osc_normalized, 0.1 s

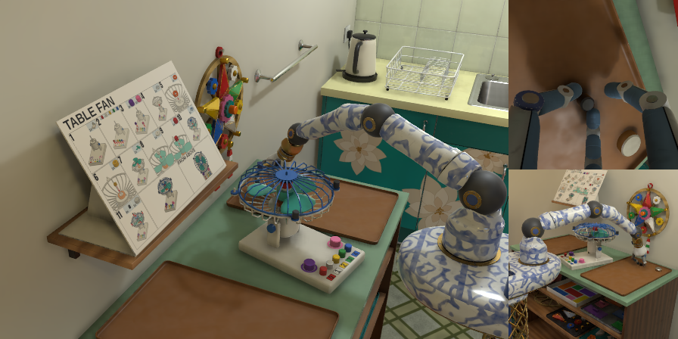R 746 -231 25, 45 0 -89, 46 -86 23, 32, tips 0 -24 147, 21 12 147, -20 12 147. Base. Camera 95 1341 1007, 35 -81 -47, -91 -41 2

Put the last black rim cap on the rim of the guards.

[0.000, 0.000, 0.000, 0.000, 0.000, 0.000, 0.61, 0.000, 0.008, 0.005, 0.000, 0.000, 0.000, 0.011, -0.004, 0.000, 0.000, 0.000, 0.000]
